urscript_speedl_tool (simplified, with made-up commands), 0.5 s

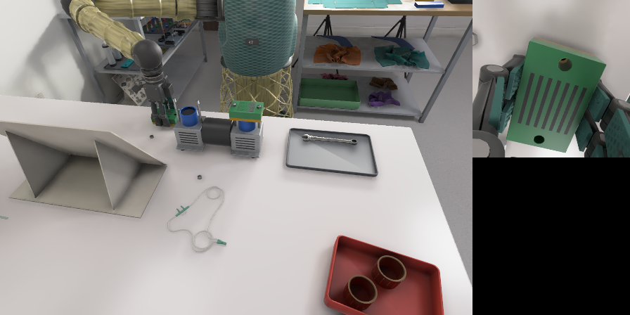R -288 575 797, 0 100 0, 21 0 98, 58. Base. Camera 603, -4 71 71, 100 5 0

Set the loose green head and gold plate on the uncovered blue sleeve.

speedl(in_tool([-0.027, -0.018, -0.219, 0.00, 0.00, 0.00]), a=5)
rq_move(146)
set_base([0.000, 0.000, 0.000])
